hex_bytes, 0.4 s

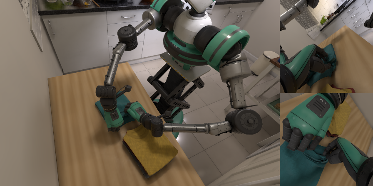R -57 664 357, -20 93 31, 54 36 -76, 0, tips 9 51 118, 21 47 121, 4 63 126, -13 59 121, -28 62 109. L 34 666 425, -27 90 35, 53 45 -73, 15, tips 15 -31 125, 21 -62 125, 4 -62 125, -12 -61 122, -28 -61 109. Base. Camera 1485, 8 76 64, 99 -11 0

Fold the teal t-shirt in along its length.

7FC81C7C67148017FEAEF8017EE7F67FA8227F980085C8058008567FD7FB85E8018028327CC7117F9805BCD8008167FC7FF7B17FF8007BE7FE7FF7AF8007FE79F801800800800
